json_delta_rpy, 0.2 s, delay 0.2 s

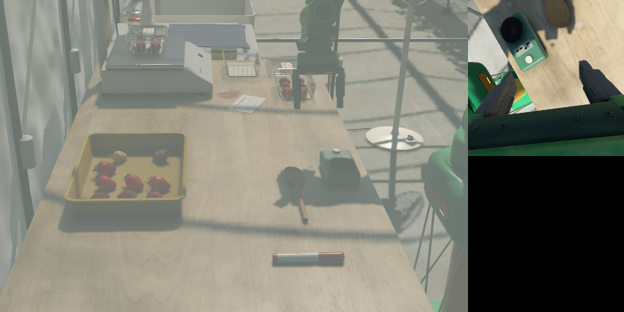R 473 -33 138, 1 44 -90, 92 -35 -16, 94. Camera 756 1490 745, -5 -90 -44, -100 5 1

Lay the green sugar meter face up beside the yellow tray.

{"arm": {"position": {"x": -11.3, "y": 19.8, "z": -12.3}, "rotation": {"roll": 2.6, "pitch": -4.0, "yaw": 6.8}}}
